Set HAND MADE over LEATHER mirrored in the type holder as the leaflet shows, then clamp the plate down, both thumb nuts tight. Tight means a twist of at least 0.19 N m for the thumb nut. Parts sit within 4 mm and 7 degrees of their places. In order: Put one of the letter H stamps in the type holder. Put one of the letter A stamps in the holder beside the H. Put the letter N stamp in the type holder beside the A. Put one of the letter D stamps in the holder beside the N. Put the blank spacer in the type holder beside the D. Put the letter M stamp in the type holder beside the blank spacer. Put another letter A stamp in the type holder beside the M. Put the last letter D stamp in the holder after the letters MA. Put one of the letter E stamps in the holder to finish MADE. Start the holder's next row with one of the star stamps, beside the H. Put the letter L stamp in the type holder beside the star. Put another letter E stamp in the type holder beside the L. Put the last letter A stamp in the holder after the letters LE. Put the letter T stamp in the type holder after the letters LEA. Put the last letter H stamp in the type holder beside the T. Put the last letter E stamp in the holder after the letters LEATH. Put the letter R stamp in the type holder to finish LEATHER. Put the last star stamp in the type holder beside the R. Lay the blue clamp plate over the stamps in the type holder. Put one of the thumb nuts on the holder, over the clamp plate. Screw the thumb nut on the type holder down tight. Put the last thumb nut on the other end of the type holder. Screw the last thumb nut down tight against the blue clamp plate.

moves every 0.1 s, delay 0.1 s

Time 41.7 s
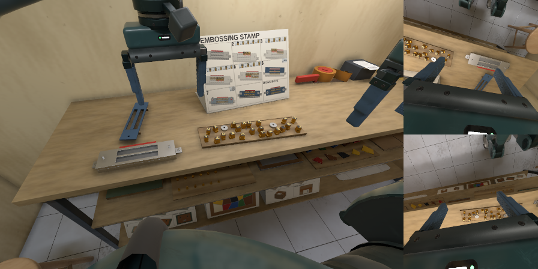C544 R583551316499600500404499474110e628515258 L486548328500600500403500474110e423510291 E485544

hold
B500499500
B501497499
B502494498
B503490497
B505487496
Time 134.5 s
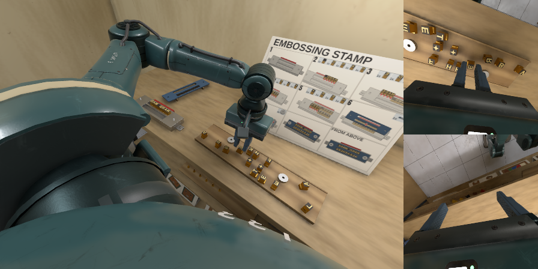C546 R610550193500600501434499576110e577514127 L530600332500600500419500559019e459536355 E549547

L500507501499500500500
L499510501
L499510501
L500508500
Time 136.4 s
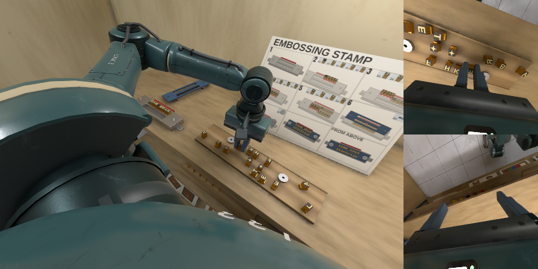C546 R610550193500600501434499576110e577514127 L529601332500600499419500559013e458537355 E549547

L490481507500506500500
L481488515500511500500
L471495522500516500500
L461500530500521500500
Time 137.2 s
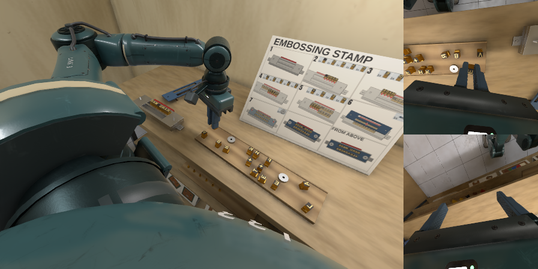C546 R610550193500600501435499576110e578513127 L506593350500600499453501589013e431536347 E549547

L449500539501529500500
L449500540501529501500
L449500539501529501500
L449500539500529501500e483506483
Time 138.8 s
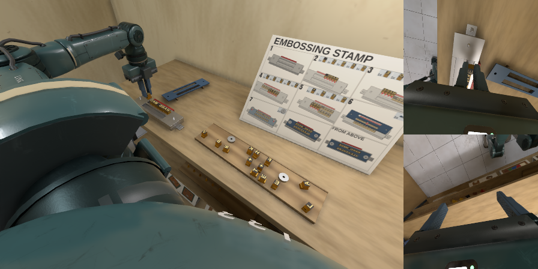C546 R610549193500600501434499576110e578513127 L445596396500600500565500576013e409540330 E549547

L501505500
L500505500
L500505500
L500506500
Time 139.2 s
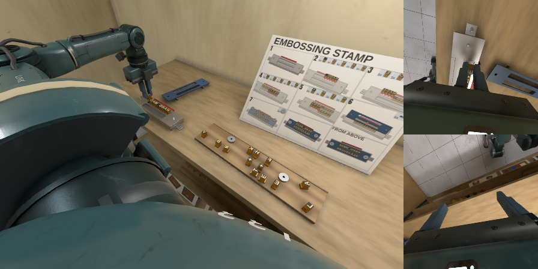C546 R610549193500600501434499576110e578513127 L445598396500600500565500576013e409540330 E549547

L500506500
L500505500
L500505500
L500506500
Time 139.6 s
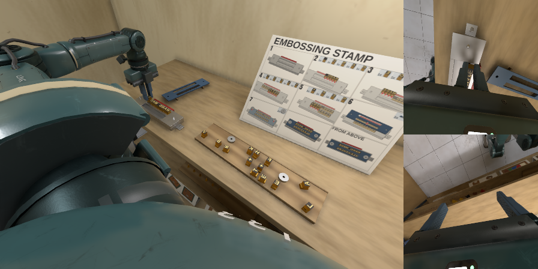C546 R610549193500600501434499576110e578513127 L445600396500600500565500576013e409540330 E549547

L500505500
L500503500
L500502500
hold
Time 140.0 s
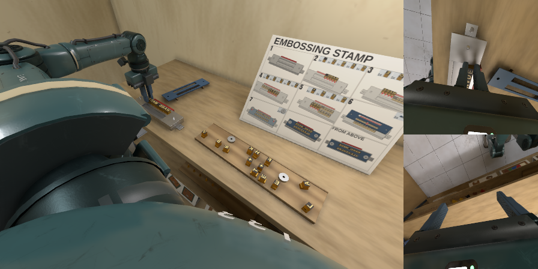C546 R610549193500600501435499576110e578513127 L445602396500600500565500576013e409539330 E549547

L500501500
hold
hold
L500501500500500500510
L500501500500500500506
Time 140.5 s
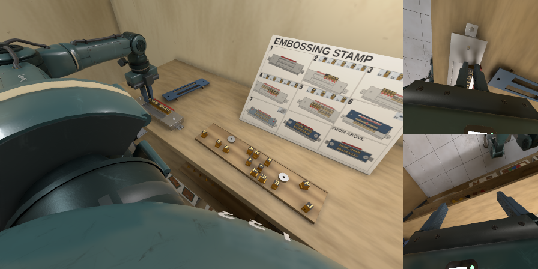C546 R610549193500600501435499576110e578513127 L445603396500600500565500576014e409539330 E549547

hold
hold
L500497500
L500490500
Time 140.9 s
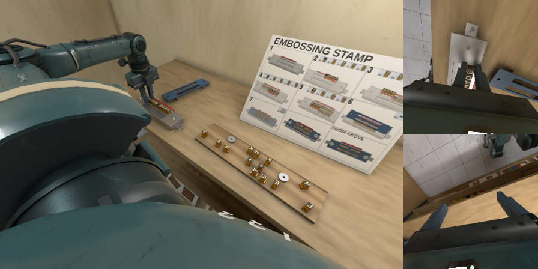C546 R610549193500600501434499576110e578513127 L445603396500600500565500576019e409539330 E549547

L502484499
L505484496
L510488491
L518493485e499503497
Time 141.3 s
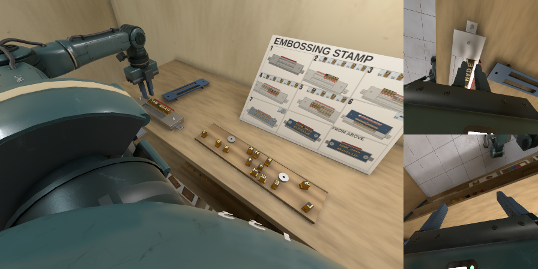C546 R610549193500600501435499576110e578513127 L446597395500600501564500576019e409539330 E549547

L528497478499499500500e499504498
L537499470
L543500464500499500500
L548500460500499500500
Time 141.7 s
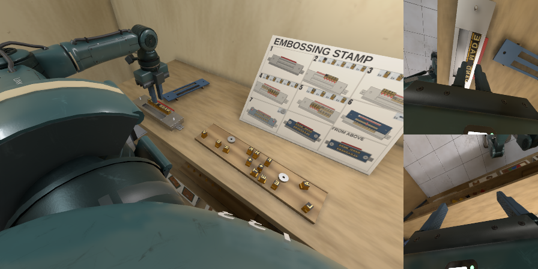C546 R610550193500600501435499576110e578513127 L460596384500600500564500577019e408541329 E549547

L551500458499499499500
L552500458499499499500
L552500458500498499500
L552500457
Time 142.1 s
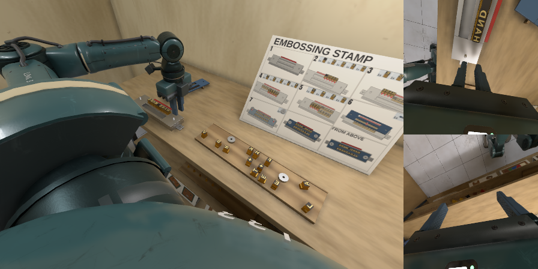C546 R610550193500600501434499576110e578513127 L482596366500600500562500578019e412539333 E549547

L552500457499499500500
L552500458499499500500e541493528
Re498496499 L552500458499499499500e547491527
L551500458499498499500e553490524
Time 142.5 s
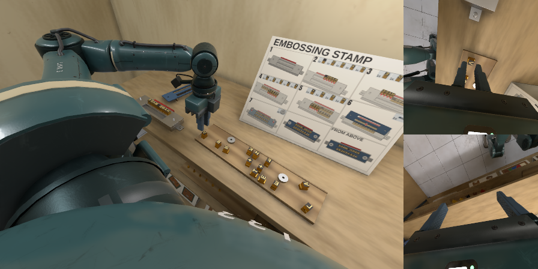C546 R610550193500600501434499576110e578514127 L504596348500600500561500579019e426538344 E549547

L550501459e557494522
L547501461500499500500e558496517
L542503464e556496511
L535506472500499499500e548498505
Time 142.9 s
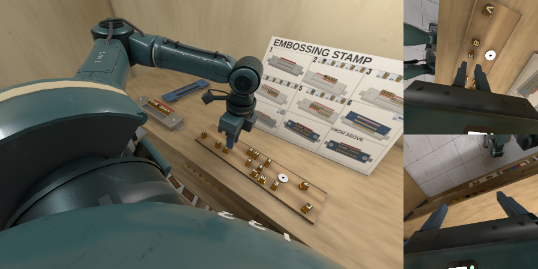C546 R610551193500600501434499576110e577513127 L525597330499600500559500580019e451535354 E549547

L527507479
L517507486
L510505492
L504503497
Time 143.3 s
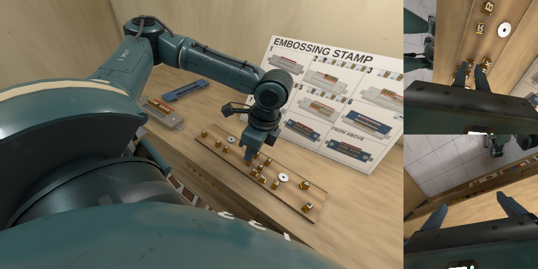C546 R610550193500600501435499576110e577513127 L535599322500600500559500581019e467534355 E549547

hold
hold
hold
L500504500
L499508500499499501500
